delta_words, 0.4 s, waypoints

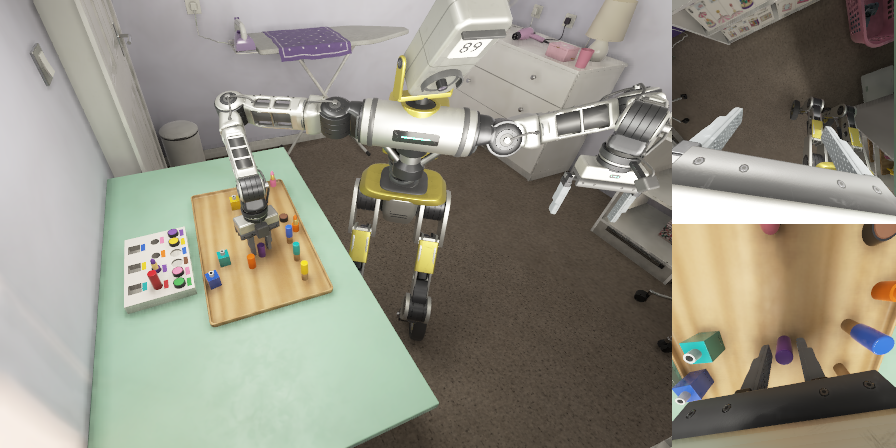R -194 745 720, 1 100 0, 84 0 54, 35. L 550 484 596, 0 100 0, -98 0 19, 110. Base. Camera 781, 2 67 74, 100 -3 0

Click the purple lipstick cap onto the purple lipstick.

R right 0 tipleft 1 close 35 L right 0 B500500500
